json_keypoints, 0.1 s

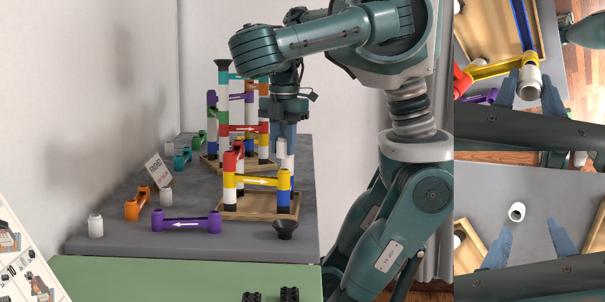R 261 -217 117, -7 -2 -100, -30 95 0, 52. L 261 102 173, 0 0 -100, -87 50 0, 31. Base. Camera 222 1526 486, 12 -97 -22, -99 -12 -1
{"right": {"points": [269.2, -215.4, 236.9, 271.7, -251.6, 117.1, 250.1, -183.2, 117.4]}, "left": {"points": [261.3, 102.2, 293.4, 239.0, 114.3, 173.4, 283.2, 88.8, 173.4]}, "base": [0.0, 0.0, 0.000]}

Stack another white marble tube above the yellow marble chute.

{"right": {"points": [264.5, -238.1, 208.7, 271.7, -273.3, 88.7, 252.8, -204.2, 88.7]}, "left": {"points": [260.0, 101.7, 293.2, 251.5, 106.2, 173.1, 268.7, 96.0, 173.2]}, "base": [-0.3, 0.2, 0.000]}
